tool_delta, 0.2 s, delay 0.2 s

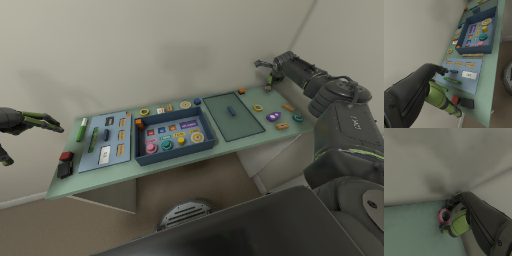R 450 446 651, 12 99 -3, 48 -3 88, 45, tips 15 16 125, 23 76 126, 6 77 125, -10 40 66, -21 39 60. L -423 296 180, 0 100 0, -48 0 -88, 96, tips 15 12 123, 24 -105 124, 6 -106 125, -10 -40 66, -21 -39 60. Base. Head -15 52. Camera 1262, 0 79 62, 100 0 0

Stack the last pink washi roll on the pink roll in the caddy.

R501499503500500500480t500504500i500495500m500493500l500500500 L500501500t500500500i500500500m500500500r500500500l500500500 B500500500
